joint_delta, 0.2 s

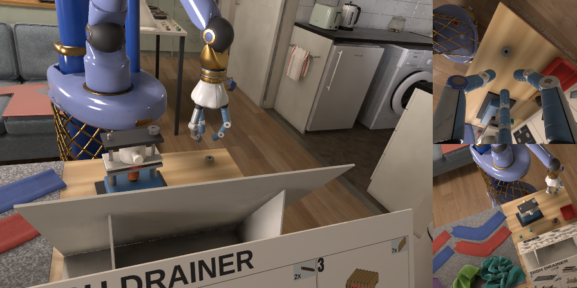R joints 2 25 16 111 -9 45 37, 478 77 903, 1 0 -100, 95 -32 1, 35, tips 0 -26 146, 22 12 146, -22 13 146. Torso joints 503. Base. Camera 980 -381 1285, -61 61 -52, 65 75 12

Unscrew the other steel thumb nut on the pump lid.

R480465434488546540707501t500501500i500501500m500501500 B500500500
